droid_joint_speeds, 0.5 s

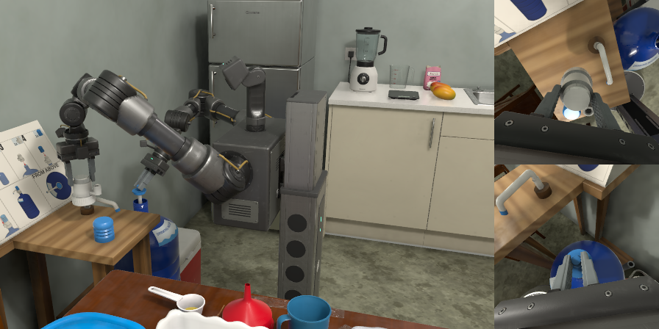R joints 101 28 -96 127 -50 -23 -51, 493 -12 802, 40 58 -71, 83 -56 0, 17. L joints 141 28 -129 98 -74 42 114, 514 286 933, 0 0 -100, -58 -81 0, 55. Torso joints 485. Base. Camera -359 1429 1458, 28 -90 -33, -96 -29 1

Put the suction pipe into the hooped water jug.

[-0.18, 0.00, -0.04, -0.03, 0.08, -0.14, -0.16, 0.90, 0.00, 0.00, 0.00, 0.00, 0.00, 0.00, 0.00, 0.56, 0.000, 0.000, 0.000, 0.000]
